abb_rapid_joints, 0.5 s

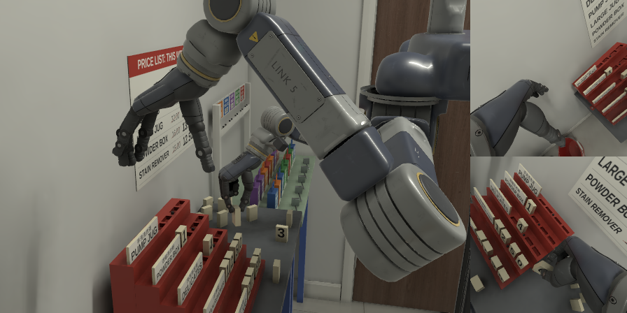R joints 36 46 -73 107 41 -76 19, 456 -21 150, -4 8 -100, 80 60 2, 3, tips 15 33 124, 16 58 126, 6 44 67, -10 41 59, -21 40 53. L joints 92 88 -44 104 92 -99 11, 373 417 412, 0 0 -100, -100 0 0, 96, tips 15 12 123, 21 -106 124, 4 -106 125, -13 -107 122, -28 -104 102. Torso joints 634. Base. Camera 44 961 610, 37 -88 -30, -92 -39 0
T_ROB_R: MoveAbsJ [35.6,45.7,-73.0,106.7,41.1,-76.1,19.2], vmax, fine, tool0;
T_ROB_R: g_MoveTo 2.5;
T_ROB_R: Set_thumb [15.2,33.3,124.2];
T_ROB_R: Set_index [15.7,57.9,125.9];
T_ROB_R: Set_middle [6.4,43.8,66.5];
T_ROB_R: Set_ring [-9.5,40.6,58.6];
T_ROB_R: Set_little [-21.0,39.8,53.1];
T_ROB_L: MoveAbsJ [92.2,88.4,-44.3,103.6,92.2,-98.6,11.2], vmax, fine, tool0;
T_ROB_L: g_MoveTo 96.0;
T_ROB_L: Set_thumb [15.1,12.0,123.1];
T_ROB_L: Set_index [21.1,-105.7,124.2];
T_ROB_L: Set_middle [4.0,-106.2,125.3];
T_ROB_L: Set_ring [-12.5,-106.9,121.5];
T_ROB_L: Set_little [-28.1,-104.4,102.2];
Set_torso [634.1];
Set_base [0.0,0.0,0.0];

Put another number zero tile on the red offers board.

T_ROB_R: MoveAbsJ [16.1,45.0,-67.2,101.7,18.3,-86.0,53.2], vmax, fine, tool0;
T_ROB_R: g_MoveTo 0.5;
T_ROB_R: Set_thumb [16.1,40.4,122.1];
T_ROB_R: Set_index [17.0,50.3,123.5];
T_ROB_R: Set_middle [6.3,44.3,64.3];
T_ROB_R: Set_ring [-10.5,41.7,57.5];
T_ROB_R: Set_little [-21.1,41.0,52.0];
T_ROB_L: MoveAbsJ [92.2,88.3,-44.3,103.9,92.2,-98.6,11.3], vmax, fine, tool0;
Set_torso [635.0];
Set_base [0.0,-0.2,0.0];
